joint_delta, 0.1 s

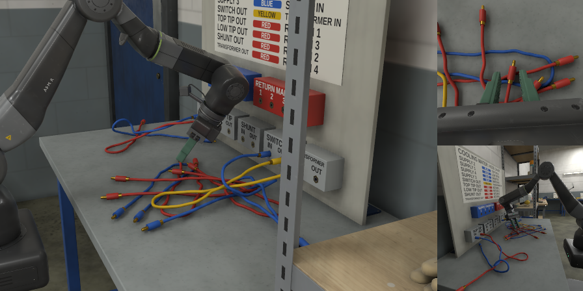R joints 0 46 67 18 94 -148, 543 6 64, -44 31 -84, 58 81 0, 29. Torso joints 366. Base. Camera 60 -1128 498, 44 84 -31, 89 -46 1

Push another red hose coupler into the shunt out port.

R498508504498491492500 B500500500
